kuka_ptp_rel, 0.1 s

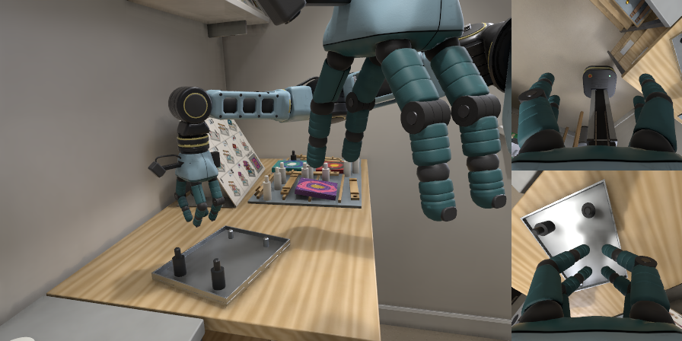R joints 64 51 -54 65 68 -95 79, 558 -420 107, 1 -1 -100, 32 -95 1, 15, tips 18 -17 130, 19 15 129, -19 14 129, -19 -15 129. L joints 107 17 -87 77 -76 101 -29, 497 40 303, 0 0 -100, 0 -100 0, 112, tips 19 66 131, 19 -66 131, -19 -66 131, -19 66 131. Torso joints 711. Base. Camera 667 241 372, -32 -91 -26, -94 35 -6

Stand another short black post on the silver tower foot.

R: PTP_REL {A1 -3.03, A2 5.41, A3 1.12, A4 4.95, A5 2.56, A6 1.08, A7 -3.68}
R: GRIP(11.6)
R: SET_thumb({thumb_x 0.0, thumb_y -4.3, thumb_z 2.5})
R: SET_index({index_x 0.0, index_y 6.0, index_z 3.2})
R: SET_middle({middle_x 0.0, middle_y 6.0, middle_z 3.2})
R: SET_ring({ring_x 0.0, ring_y -6.2, ring_z 3.2})
L: PTP_REL {A1 0.01, A2 0.03, A3 0.01, A4 0.08, A5 0.01, A6 0.00, A7 0.05}
